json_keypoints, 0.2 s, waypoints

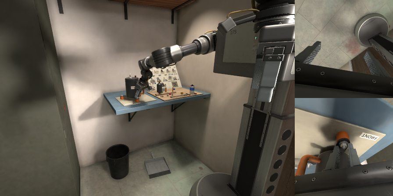R 528 -544 56, 32 -32 -89, 70 72 0, 22. L 401 300 283, 0 -1 -100, -73 -69 0, 110. Base. Camera 716 525 356, -24 -93 -28, -97 25 -3
{"right": {"points": [489.9, -506.1, 163.2, 513.9, -559.2, 56.2, 543.0, -529.5, 56.1]}, "left": {"points": [400.7, 300.7, 403.2, 353.5, 255.5, 283.4, 448.2, 344.6, 283.1]}, "base": [0.0, 0.0, 0.000]}

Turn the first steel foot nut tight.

{"right": {"points": [485.7, -511.9, 162.7, 523.6, -552.2, 55.7, 535.3, -536.0, 55.6]}, "left": {"points": [400.9, 300.5, 403.2, 353.7, 255.4, 283.4, 448.4, 344.4, 283.0]}}
